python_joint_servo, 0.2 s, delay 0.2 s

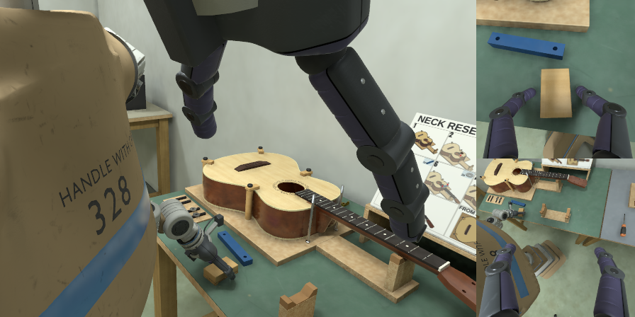R joints 125 48 -43 144 -83 46 -102, 232 -165 536, 32 46 -83, 69 -71 -13, 126, tips 0 -74 146, 0 74 147. L joints -37 8 -8 117 38 -48 104, 225 399 25, 45 36 -82, 62 -78 0, 66, tips 0 42 146, 0 -41 146. Torso joints 707. Base. Camera 181 -365 612, 10 93 -35, 100 -9 4
right.servo_j([2.179, 0.840, -0.746, 2.511, -1.456, 0.797, -1.785])
right.gripper.move(0.126)
right.move_thumb(0.000, -0.074, 0.146)
right.move_index(0.000, 0.074, 0.147)
left.servo_j([-0.639, 0.131, -0.131, 2.033, 0.664, -0.838, 1.810])
left.gripper.move(0.066)
left.move_thumb(0.000, 0.042, 0.146)
left.move_index(0.000, -0.041, 0.146)
torso.move(0.707)
base.move(0.000, 0.000, 0.000)

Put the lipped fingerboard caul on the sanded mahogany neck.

left.gripper.move(0.050)
left.move_thumb(0.000, 0.033, 0.146)
left.move_index(0.000, -0.032, 0.146)
